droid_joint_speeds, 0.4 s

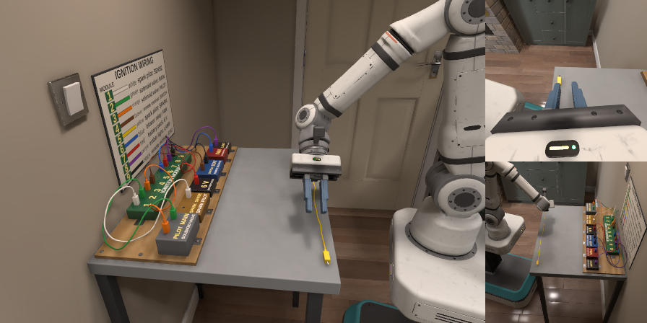R joints -7 5 132 56 68 40, 359 210 942, -23 75 -62, 94 34 8, 22. Torso joints 364. Base. Camera 279 785 1350, 36 -81 -46, -92 -39 -4

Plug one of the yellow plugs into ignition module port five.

[0.00, 0.14, 0.25, 0.25, -0.12, -0.22, 0.80, 0.000, 0.000, 0.000, 0.000]
